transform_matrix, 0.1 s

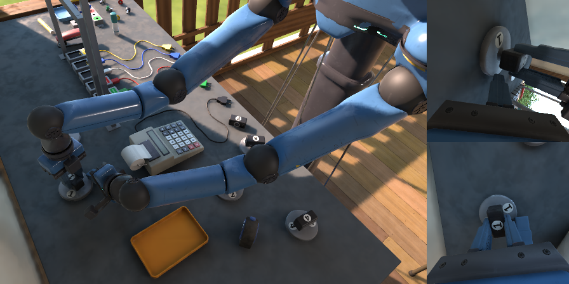R 730 -237 922, 2 0 -100, -96 -27 -2, 28. L 679 -234 896, 17 -85 -51, 8 -50 86, 0. Base. Camera 782 315 1678, -46 -43 -78, -76 64 9
right matrix: 0.265 -0.964 0.016 0.730 -0.964 -0.265 0.003 -0.237 0.001 -0.016 -1.000 0.922; gripper: 0.028
left matrix: 0.983 0.082 0.165 0.679 0.184 -0.502 -0.845 -0.234 0.013 0.861 -0.509 0.896; gripper: 0.000
base: 0.000 0.000 0.000

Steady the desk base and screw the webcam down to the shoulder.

right matrix: -0.244 -0.970 -0.003 0.731 -0.970 0.244 0.001 -0.238 -0.001 0.003 -1.000 0.921; gripper: 0.000
left matrix: 0.983 0.098 0.158 0.678 0.186 -0.520 -0.834 -0.234 0.000 0.849 -0.529 0.883; gripper: 0.001
